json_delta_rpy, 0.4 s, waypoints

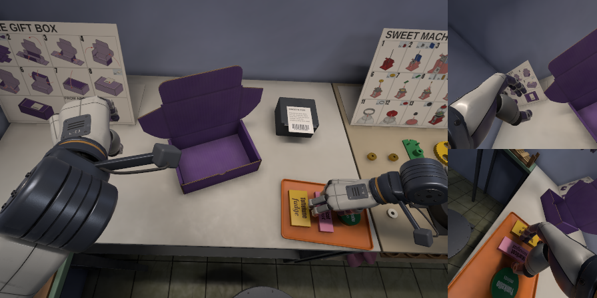R 368 -212 38, -1 0 -100, 38 93 0, 54, tips 15 12 124, 24 81 125, 7 82 125, -10 40 66, -21 39 59. L 591 228 290, 42 2 -91, -91 -3 -42, 40, tips 15 -20 125, 23 -74 126, 7 -74 125, -10 -40 66, -21 -39 59. Camera 314 118 631, 47 -18 -87, -31 -95 3

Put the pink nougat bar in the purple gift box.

{"right": {"position": {"x": 0.0, "y": -0.1, "z": -20.0}, "rotation": {"roll": 0.0, "pitch": -0.1, "yaw": 0.3}, "thumb": {"thumb_x": 0.3, "thumb_y": -0.2, "thumb_z": -0.1}, "index": {"index_x": 0.1, "index_y": 0.4, "index_z": 0.2}, "middle": {"middle_x": 0.5, "middle_y": 0.3, "middle_z": -0.3}, "ring": {"ring_x": 0.0, "ring_y": 0.1, "ring_z": 0.2}, "little": {"little_x": 0.3, "little_y": 0.0, "little_z": 0.0}}, "left": {"position": {"x": 0.0, "y": 0.0, "z": -0.2}, "thumb": {"thumb_x": -0.1, "thumb_y": -0.1, "thumb_z": 0.0}, "index": {"index_x": -0.1, "index_y": 0.4, "index_z": -0.1}, "middle": {"middle_x": 0.1, "middle_y": 0.7, "middle_z": 0.2}, "ring": {"ring_x": -0.1, "ring_y": -0.5, "ring_z": -0.8}, "little": {"little_x": 0.3, "little_y": 0.0, "little_z": 0.0}}}
